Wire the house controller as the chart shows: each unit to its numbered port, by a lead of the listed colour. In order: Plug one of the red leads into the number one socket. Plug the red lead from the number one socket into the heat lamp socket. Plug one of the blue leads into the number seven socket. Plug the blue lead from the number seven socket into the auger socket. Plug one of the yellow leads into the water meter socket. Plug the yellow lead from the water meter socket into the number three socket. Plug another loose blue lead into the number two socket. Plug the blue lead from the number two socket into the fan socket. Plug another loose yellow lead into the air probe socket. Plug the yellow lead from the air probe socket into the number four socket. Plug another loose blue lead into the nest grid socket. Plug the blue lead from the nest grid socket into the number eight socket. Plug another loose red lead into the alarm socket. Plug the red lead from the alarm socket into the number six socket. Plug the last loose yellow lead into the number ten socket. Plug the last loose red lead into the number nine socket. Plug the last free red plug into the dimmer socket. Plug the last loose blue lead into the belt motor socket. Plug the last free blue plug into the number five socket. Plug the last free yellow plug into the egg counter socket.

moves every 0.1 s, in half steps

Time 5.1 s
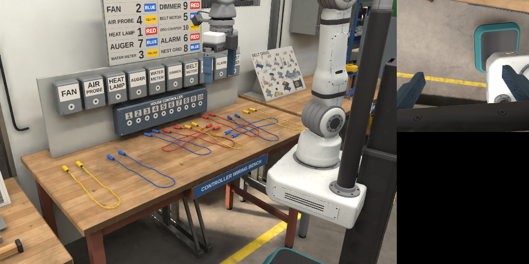C524 R517569490501600500558499582110e603511524

hold
B499500503
B497500512
B493500526
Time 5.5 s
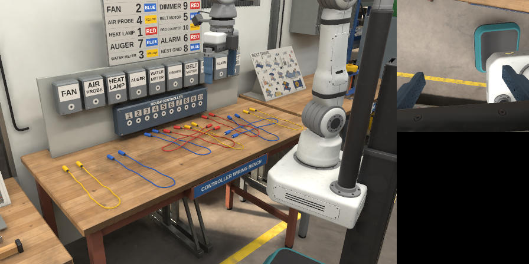C524 R517569489501600500557499582110e603511523

R502500498 B490500543
B487500559
R500500498 B484499573
R502500498 B482499587
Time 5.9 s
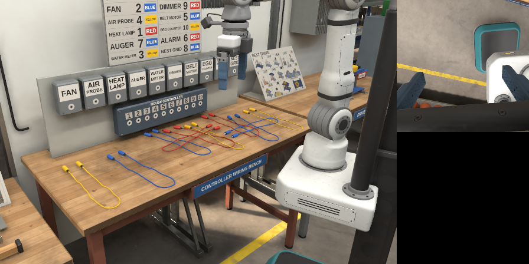C524 R526569475501600500548499588110e607511519

B480499599
R500500498 B479499611
B477497616
B479499618
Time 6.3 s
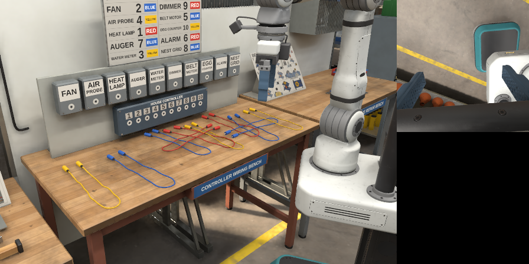C524 R547569452500600500529500596110e615511512

R496502498500498500500 B480498620
B477493611
B480495601
B484499589
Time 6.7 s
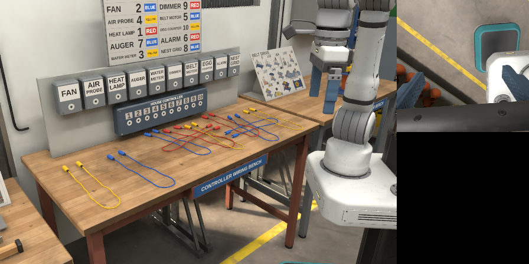C524 R572569429500600500503500600110e623511505

B484495574
R505496510 B486494559
B491496547
R489506491 B494495534
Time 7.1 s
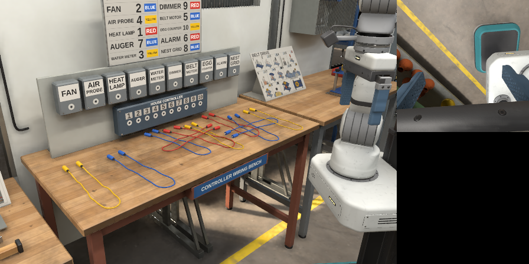C524 R586570419500600501490499599110e629511502

R496500502500502500500 B498493518
B507494510
B518494507
B530494507
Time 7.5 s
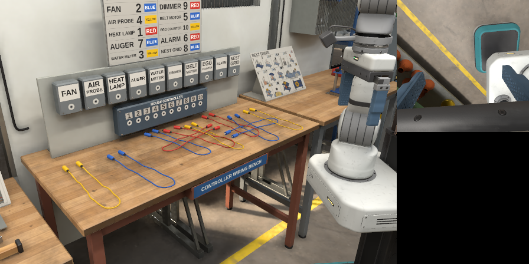C524 R583569420500600501491499600110e627511502

R496500502 B541495511
B548496514
B551497516
B551498517
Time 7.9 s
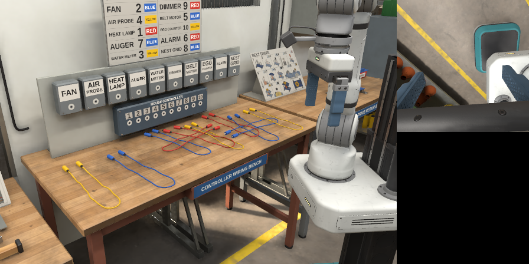C524 R563569419500600501491499600110e610511501

B548498517
B541499517
B532499517
B520499517
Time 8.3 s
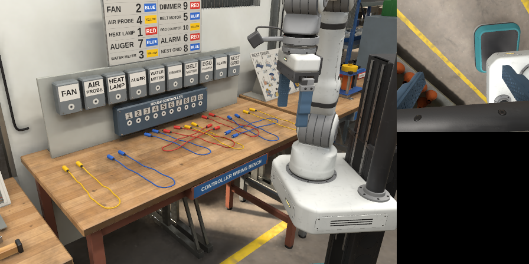C524 R549569418500600501491499600110e594511499

B509499514
B505499505
B507500490
B509500474
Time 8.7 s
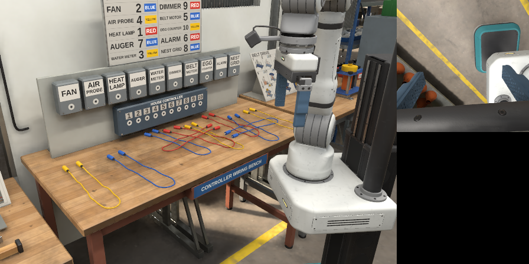C524 R547569417500600501491499600110e591511499

B511500457
R500500502 B514499441
R498500502 B517499429
B518499419
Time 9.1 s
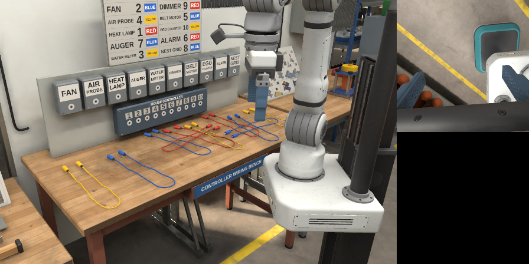C524 R530569426500600501503499600110e584511501

R500500500 B519500410
B521498400
R494500506 B523498395
B523499389
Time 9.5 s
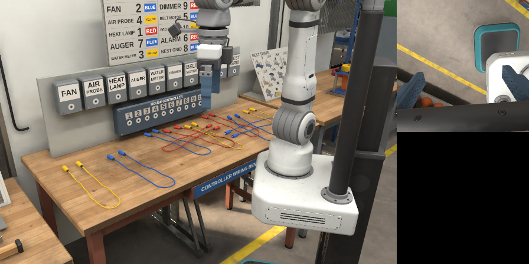C524 R506569444500600501524499597110e575511506

B525497386
B525496386
B522499388
B523495393
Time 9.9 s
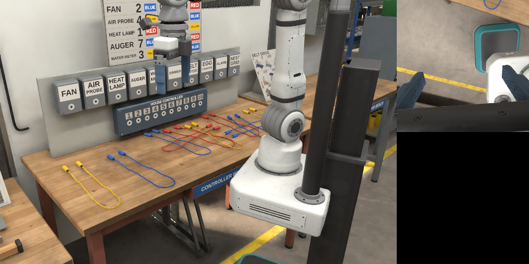C524 R483570470501600501549499587110e566511513

B525492408
B521497419
B519496424
B519492441
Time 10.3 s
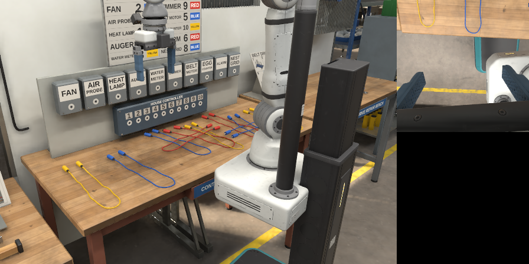C524 R470569500501600500566499575110e560511523

R503498514 B514495451
B510495456
B507492469
R502498508 B503492476
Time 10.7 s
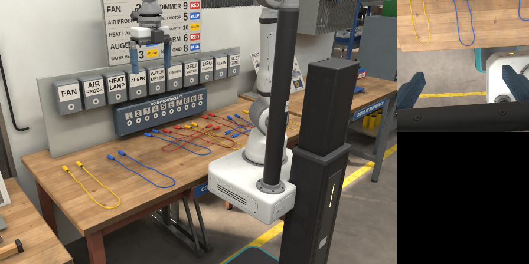C524 R465569514501600500573500568110e557511528

hold
R500500492
hold
hold
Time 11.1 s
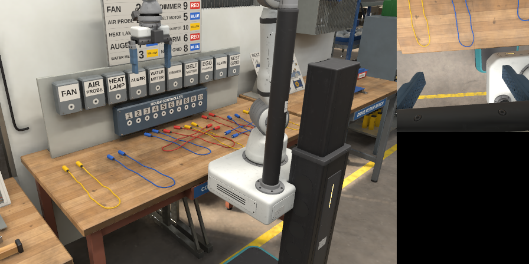C524 R465569514501600500574499567110e556511528

hold
hold
hold
hold
R507502526502498502460 B500500500
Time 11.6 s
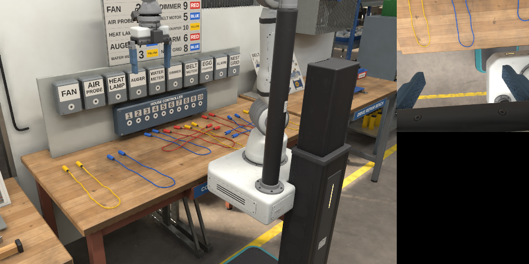C524 R465569514501600500574499567110e556511528

R517502553504496504460
R526504581504494506460
R529504593506492508460
R532506602509492510460
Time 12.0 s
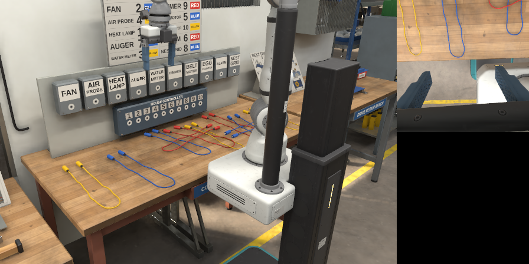C524 R470570530496600503571500570086e564511529

R536506608509492510460
R536506612509492510460
R534506612508492508460
R534506612508492508466
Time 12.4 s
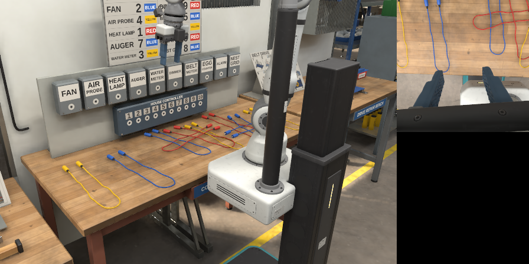C524 R477572552490599507567502574050e573511526

R536506612508492508500
R536506612511492509500
R536506612511492509500
R534506612511492509500
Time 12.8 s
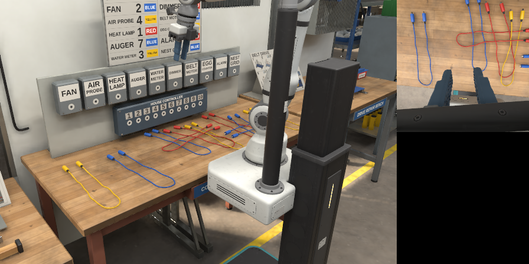C524 R484573575482598512562502578029e575512522

R534506614508492508500
R534506614508492508500
R534506614510492507500
R536506612510492507500
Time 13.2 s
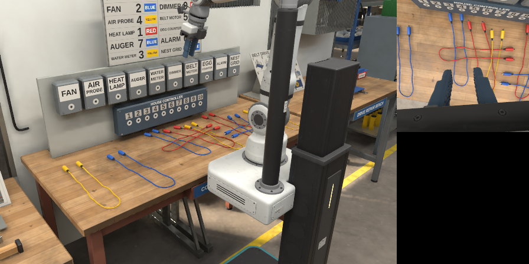C524 R491575597476596515557501582029e570511521

R536506610508492508500
R532506604508492508500
R529506593508494508500
R524504575506494506500
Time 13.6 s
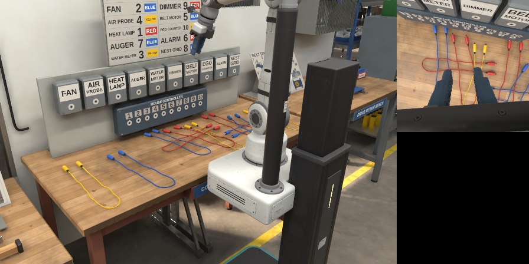C524 R498576617470594518553501585029e564511526

R517504557504496504500
R508502534504498502500
R503500512
hold
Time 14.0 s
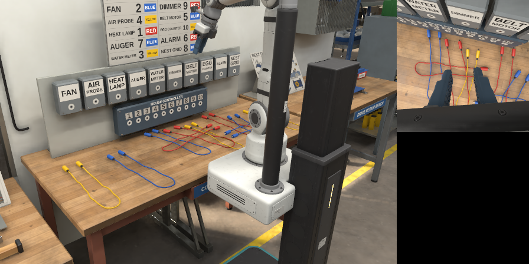C524 R499576622468593519552500586029e561511530

hold
hold
R500502500
R500508500e500508502
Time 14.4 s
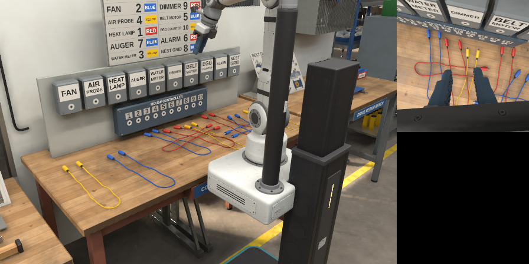C524 R499577622468593520552500586029e561511529

R500518500e500520502
R500528500e500532500
R500536500e500540500
R500546500e500544502
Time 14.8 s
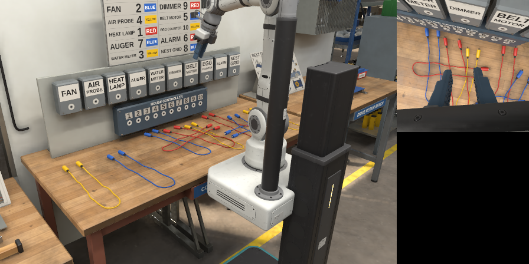C524 R499583622468593520552500586029e561516529

R500554500e498546502
R500556500e498546502
R500552500e500546502
R500548500e500546502
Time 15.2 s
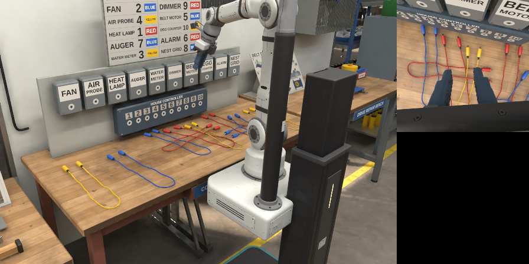C524 R499594623468593520552500586029e561525530

R500546500e500546500
R500546500e500546500
R500542500e500546500
R500544500e500546500
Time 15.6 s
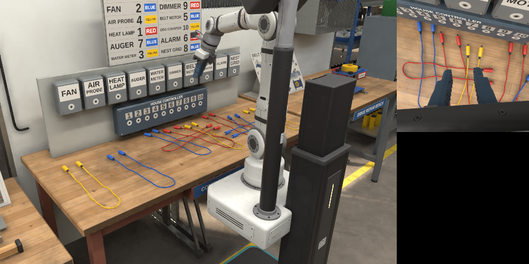C524 R499603623468593520552500586029e561535530

R500546500e500546500
R500546500e500546500
R500544500e500546500
R500546500e500546500
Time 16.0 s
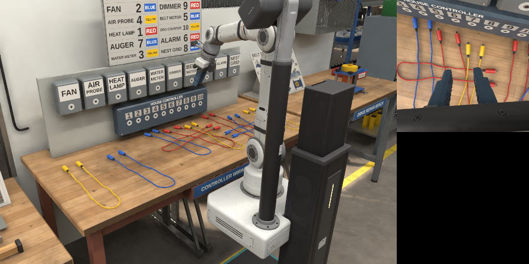C524 R499612623468593520552500586029e561544530

R500546500e500546500
R500546500e500546500
R502544500e500546500
R502544500e500546500
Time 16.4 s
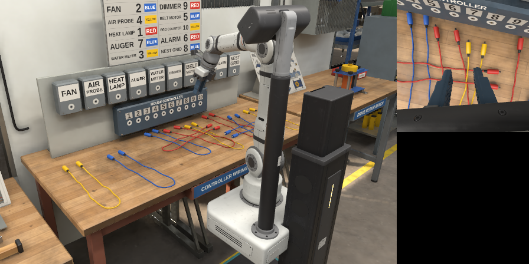C524 R499622623468593520552500586029e561553530

R500544500e500546500
R500544500e500546500
R500544500e500546500
R500546500e500546500
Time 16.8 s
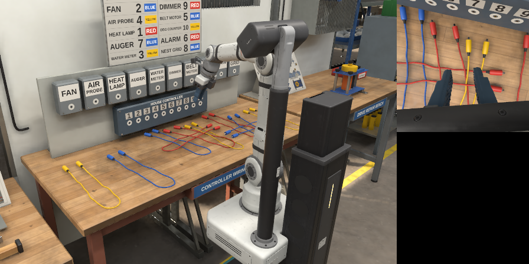C524 R499631623468593520552500586029e561563530

R500544500e500546500
R500540500e500546500
R500530500e500542498
R500520500e500530500
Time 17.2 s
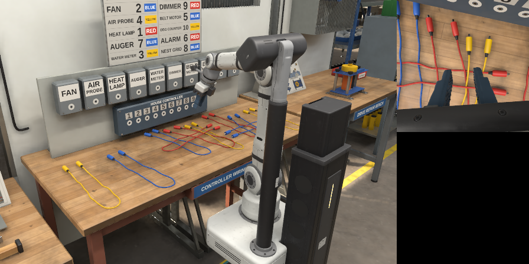C524 R499638623468593520552500585029e561572530

hold
hold
hold
hold
hold
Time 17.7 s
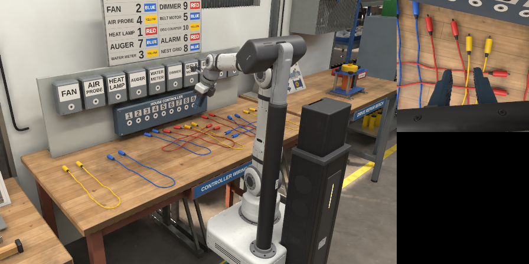C524 R499639623468593520552500586029e561573530

R488516505502496508500
R475532511507494514500
R461548518511490521500
R453554519513488525500
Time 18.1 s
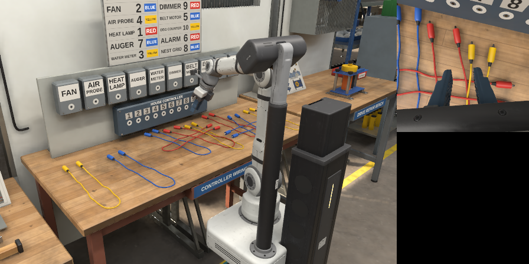C524 R495644625460589522548500588029e561573531

R449560521514488529500
R449560521514488529500
R451562523511492519500
R455558523507496510500
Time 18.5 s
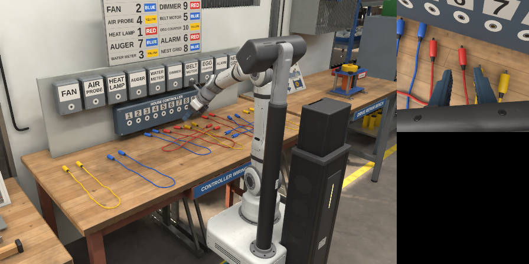C524 R485656629443578525541501591029e557574538

R459552518502498504500
R467544514
R475534511
R478526509
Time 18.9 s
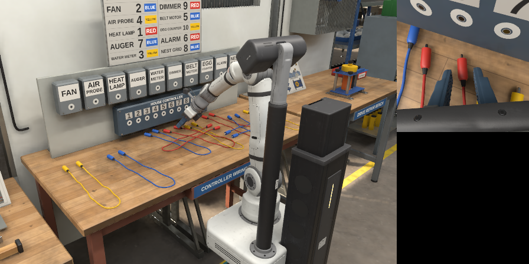C524 R478666632442577525541501591029e552575546

R482520507
R486516505
R494510504
hold
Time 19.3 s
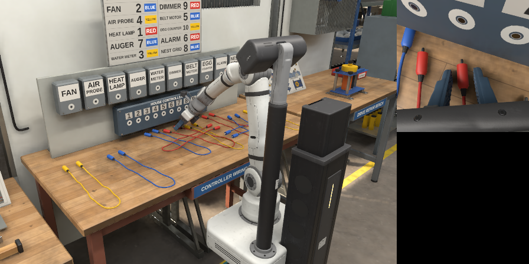C524 R475669633441577525541501591029e550576549

hold
hold
R498502500500500500470
hold
hold
